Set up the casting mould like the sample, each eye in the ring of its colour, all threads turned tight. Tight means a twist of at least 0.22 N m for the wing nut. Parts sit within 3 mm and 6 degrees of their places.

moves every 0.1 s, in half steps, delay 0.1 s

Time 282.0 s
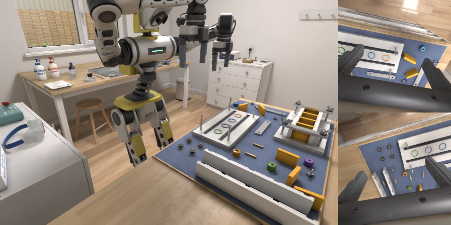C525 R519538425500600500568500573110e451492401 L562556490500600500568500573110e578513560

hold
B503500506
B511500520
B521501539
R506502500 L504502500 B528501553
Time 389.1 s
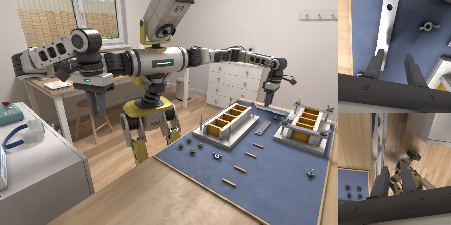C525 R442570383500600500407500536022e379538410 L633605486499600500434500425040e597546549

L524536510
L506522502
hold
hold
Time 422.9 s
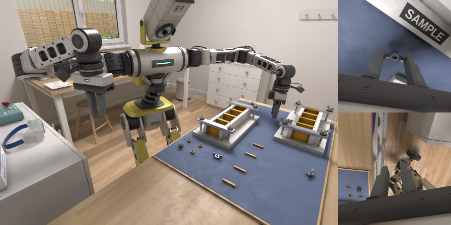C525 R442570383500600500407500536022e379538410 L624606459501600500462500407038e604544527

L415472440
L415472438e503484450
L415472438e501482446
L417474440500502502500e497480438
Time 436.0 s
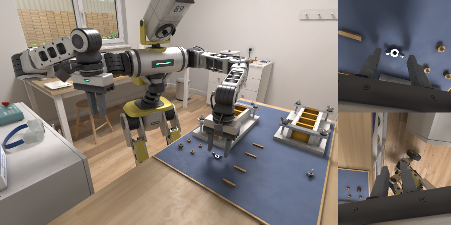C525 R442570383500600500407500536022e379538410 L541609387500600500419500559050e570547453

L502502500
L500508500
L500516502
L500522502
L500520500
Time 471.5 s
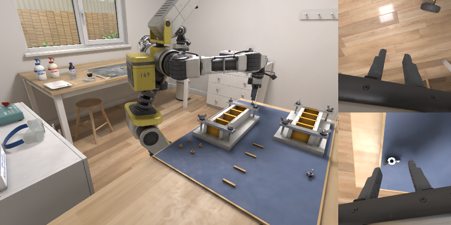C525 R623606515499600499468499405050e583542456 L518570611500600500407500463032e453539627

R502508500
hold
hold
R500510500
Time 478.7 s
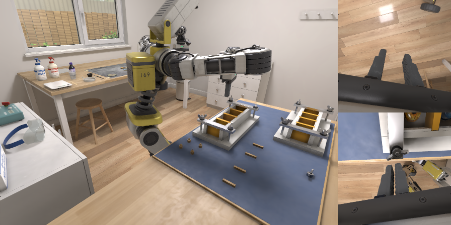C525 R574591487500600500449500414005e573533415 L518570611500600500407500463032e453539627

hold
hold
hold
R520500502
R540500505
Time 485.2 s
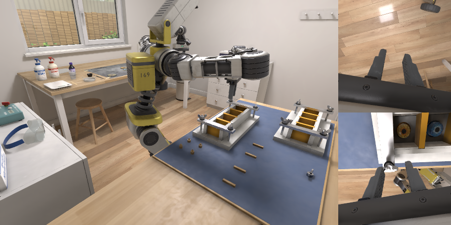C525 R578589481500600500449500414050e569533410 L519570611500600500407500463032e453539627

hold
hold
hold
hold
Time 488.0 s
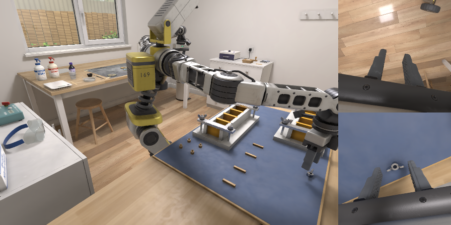C525 R610607366500600500581500559050e541547384 L518570611500600500407500463032e452539627

R504518496
R502506500500498498500
hold
hold
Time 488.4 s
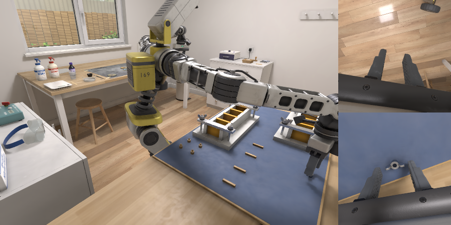C525 R610609366500600500579500561050e541547385 L518570611500600500407500463032e452539627

R500508500
R500518500
R500522500
R502518500
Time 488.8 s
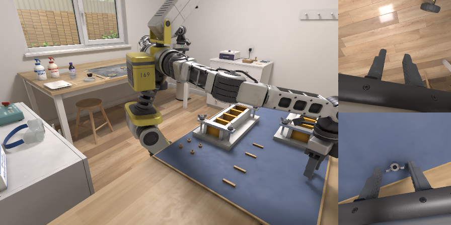C525 R610612366500600500580500561050e541547385 L518570611500600500407500463032e453539627

R502512500
hold
hold
R500498502500500500460
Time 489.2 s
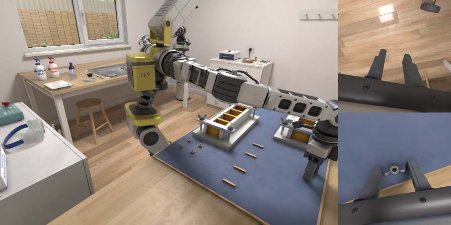C525 R611614366500600500580500561050e542547385 L518570611500600500407500463032e453539627

R500498502500500500460
R500500500500500500460
hold
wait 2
R500482506500498500500
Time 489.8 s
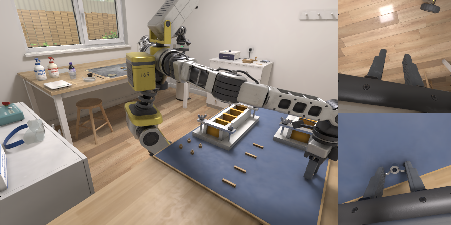C525 R611614366500600500580500561038e542547385 L518570611500600500407500463032e453539627

R498464516500494500500
R497452540500488500500
R495450566500480500500
R494448586500474500500
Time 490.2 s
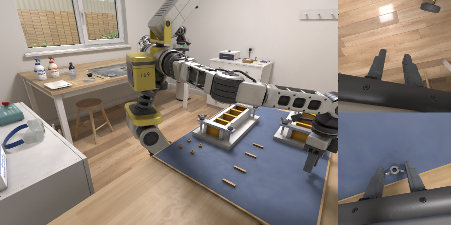C525 R610606372501600500575500566038e538547383 L518570611500600500407500463032e453539627

R492448594500470502500
R492448596500470502500
R494450596500470500500
R494448596502470500500
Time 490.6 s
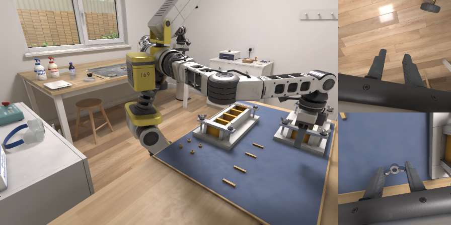C525 R608595391500600499560500580038e537547383 L518570611500600500407500463032e453539627

R494450598502470502500
R494460600502468502500
R492474604500468500500
R492488606500466500500
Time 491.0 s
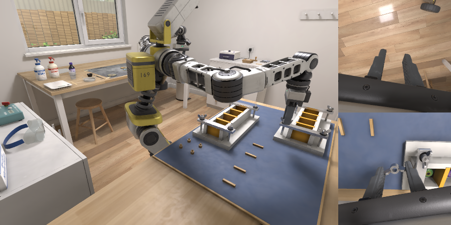C525 R607586409500600500543500590038e541546385 L518570611500600500407500463032e453539627

R492500608500466500500
R494504610502466502500e544480525 Le500500498
R494504610502466502500e545474531
R492500608502466500500
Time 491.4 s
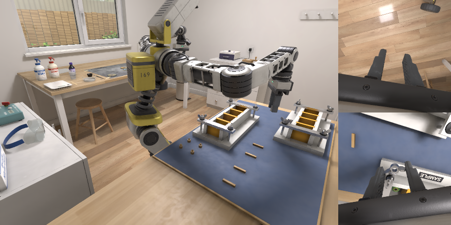C525 R605585432500600499519501598038e549543389 L519570611500600500407500463032e453539628

R492504604500468500500
R494504594500472500500
R494504578502476500500
R495512548502484500500
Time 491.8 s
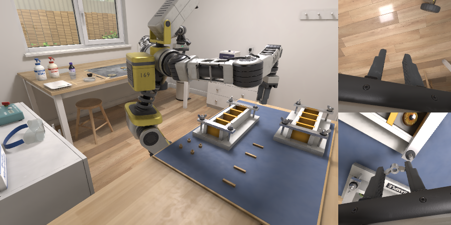C525 R603586456500600499494501600038e561538400 L518570611500600500407500463032e453540628

R498520522502492500500
R500516506
hold
hold
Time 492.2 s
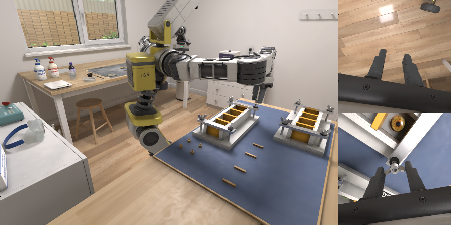C525 R602589461500600500488500599038e563538401 L519570611500600500407500463032e453540628

R500504498
R500508498
R500512500
R500514500
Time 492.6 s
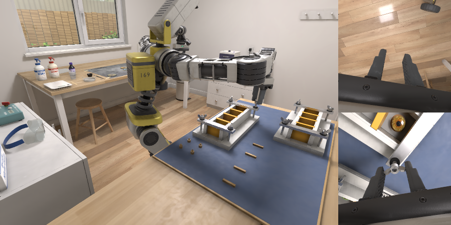C525 R602590461500600500488500599038e562538401 L518570611500600500407500463032e453540628

R500516500
R500516500
R500510500
R500504500
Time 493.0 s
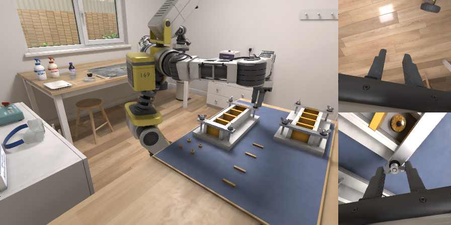C525 R602593461500600500488500599038e563539401 L518570611500600500407500463032e453540628

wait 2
R500502500500530500500
R500502500500562500500
R500504500500586500500e498496498
R500504500500596500500
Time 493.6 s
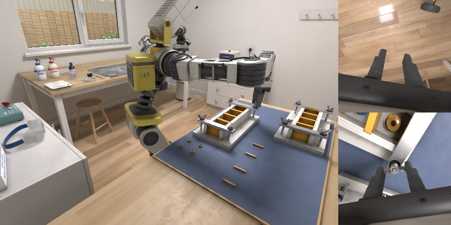C525 R602593461500600500517500599038e562539400 L518570611500600500407500463032e453539628

R500504500500602500500
R500504500500604500500
R500504500500604500500
R500504500500602500500e498496498
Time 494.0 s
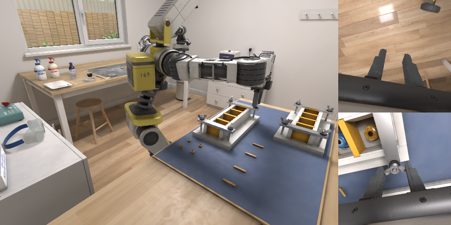C525 R602593461500600500573500569038e562539400 L518570611500600500407500463032e453539628

R500504500500594500500
R500504500500582500510
R500504500500552500509
hold
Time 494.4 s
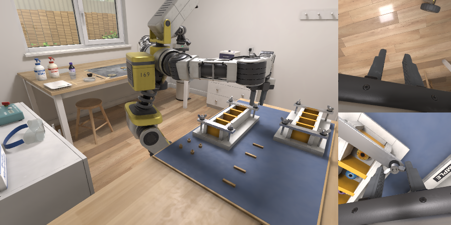C525 R602593461500600500600500508049e562539400 L518570611500600500407500463032e453539628

hold
R500498498
R500494482500500500500
R497490468
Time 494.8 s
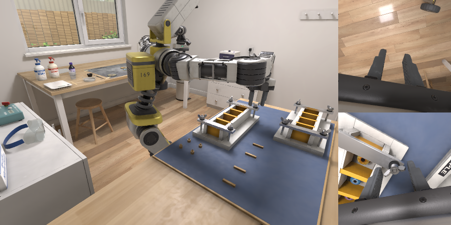C525 R602593461500600500600500499047e562539400 L518570611500600500407500463032e453539628

R489490468
R482494480500500500460
R486496490500500500460
R494498498500500500471
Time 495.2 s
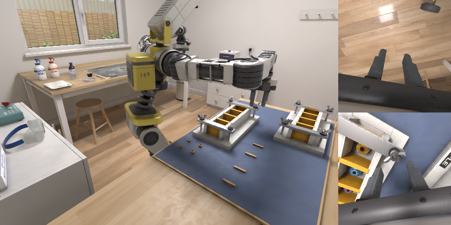C525 R600592455500600500600500499030e558540396 L518570611500600500407500463032e453539627

hold
hold
hold
hold
hold
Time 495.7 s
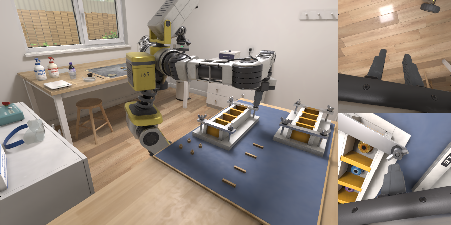C525 R600591454500600500600500499000e558540396 L518570611500600500407500463032e453539628

R486500516500496502500
R473500531500492502500
R481500544500490500500
R497502548500490500500e527482529
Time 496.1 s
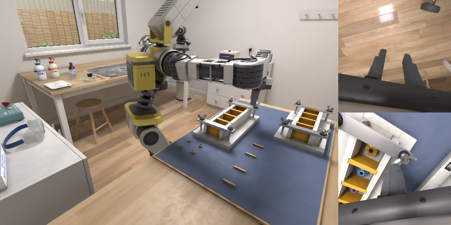C525 R596591458500600500600500502000e559540397 L518570611500600500407500463032e453539628

R515502546500490500500e533480537
R533498535500490500500e531488535
R546500517500490500500
R550500501500490500500
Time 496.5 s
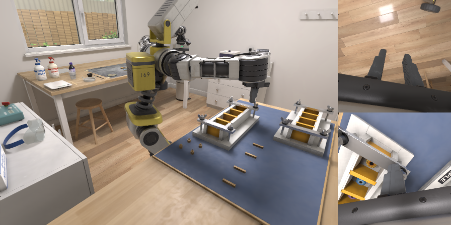C525 R600592467499600500600501510000e565537403 L518570611500600500407500463032e453539628

R544500481500490498500
R531500463500490498500
R515502450500492500500
R501502450500492500500
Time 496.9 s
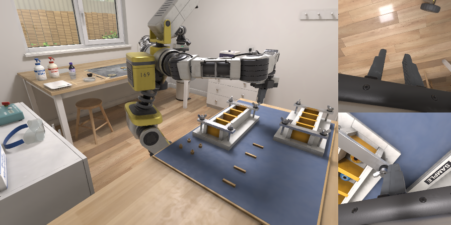C525 R609592461500600500598500518000e565538404 L518570611500600500407500463032e453539628

R479502458500490500500
R461500471500490498500
R450500487500490500500
R450500503500490502500
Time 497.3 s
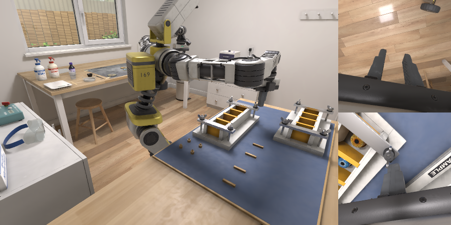C525 R604592455501600500597499524000e560539398 L518570611500600500407500463032e453539628

R460500523500490500500
R473500541500490500500
R491500550500490502500
R507500550500490502500
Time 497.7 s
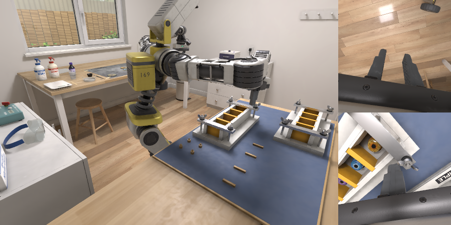C525 R596592461500600500595500532000e561539399 L518570611500600500407500463032e453539627

R527500539500492500500e531484535
R542500525500492500500
R548500507502490498500
R548500491502490498500
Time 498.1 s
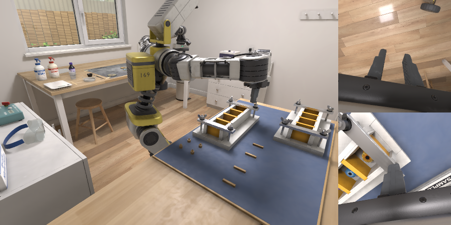C525 R602592467500600500593501537000e565537404 L518570611500600500407500463032e453540628

R539502471500490500500
R525502456500490500500
R505502450500492498500
R485500454500490500500
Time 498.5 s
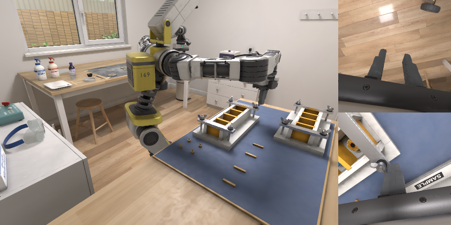C525 R609592461500600500590500544000e566538404 L519570611500600500407500463032e453540628

R467500463498490500500
R456500477498490500500
R452502497500490500500
R456500519500490500500
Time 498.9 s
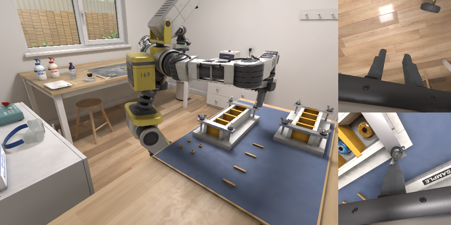C525 R602592454500600500587500550000e559540397 L518570611500600500407500463032e453540628

R465500535500492502500
R479500546500492502500
R499500548500490500500
R521500544500490500500e533486535
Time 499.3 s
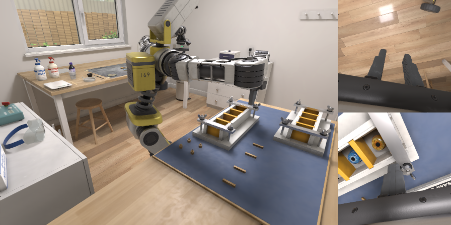C525 R596592462500600500583500556000e560540398 L518570611500600500407500463032e453540627

R539500533500490500500e529484533
R548500519502490500500
R546500497500490500500
R543500475500490500500
